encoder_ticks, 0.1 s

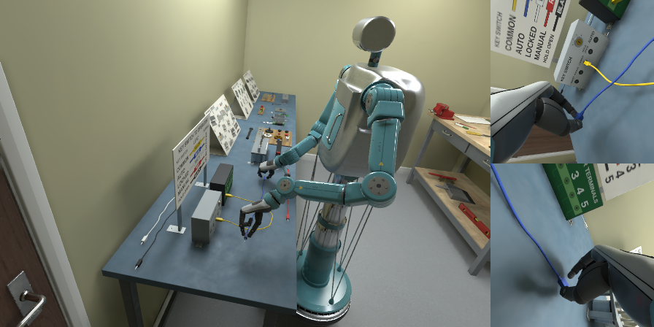R joints 14 4 -58 77 -35 -80 58, 384 -91 22, 5 -42 -90, 100 -4 7, 10, tips 15 29 124, 16 65 125, 7 43 74. L joints 0 49 -23 97 2 -48 30, 427 441 95, 9 41 -90, -99 8 -7, 0, tips 15 -36 124, 16 -58 126, 7 -44 65. Torso joints 520. Base. Camera 401 1163 770, 7 -88 -48, -99 -12 8
2205,2090,1391,2922,1650,1141,2706,10,15,29,124,16,65,125,7,43,74,2049,2604,1786,3154,2072,1502,2385,0,15,-36,124,16,-58,126,7,-44,65,520,0,0,2048

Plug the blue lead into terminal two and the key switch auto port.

2206,2085,1390,2903,1646,1154,2716,10,15,29,124,16,65,125,7,43,74,2049,2604,1786,3154,2072,1502,2385,0,16,-43,122,17,-52,124,7,-44,65,520,0,0,2048
